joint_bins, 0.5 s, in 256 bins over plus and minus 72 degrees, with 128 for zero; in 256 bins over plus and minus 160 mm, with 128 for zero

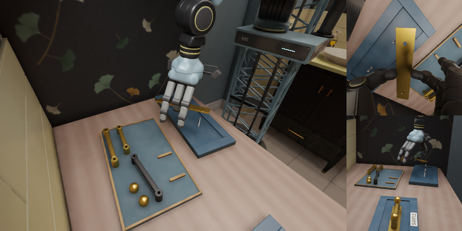R joints -13 38 -14 113 19 28 -39, 676 20 113, 5 0 -100, 91 41 5, 29, tips 0 -28 157, 30 94 176, 0 25 161, -30 94 177. Torso joints 599. Base. Camera 1058 355 461, -56 -55 -61, -73 68 5

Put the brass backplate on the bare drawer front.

115 135 107 128 142 142 176 23 128 128 128 128 128 128 128 128 128 128 128 128 128 128 128 128
